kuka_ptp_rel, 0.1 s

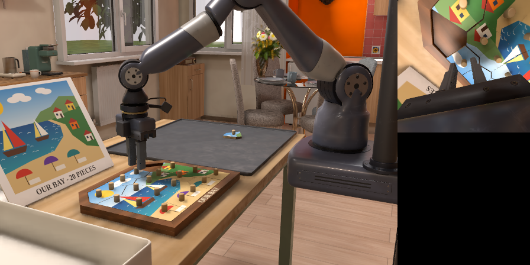R joints -37 55 66 -1 59 -32, 504 332 51, 1 -1 -100, -94 35 -1, 30. Torso joints 505. Base. Camera -79 1138 376, 44 -87 -24, -89 -45 0

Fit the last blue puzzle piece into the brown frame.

PTP_REL {A1 1.52, A2 -2.42, A3 3.31, A4 -0.02, A5 -1.04, A6 -0.52}
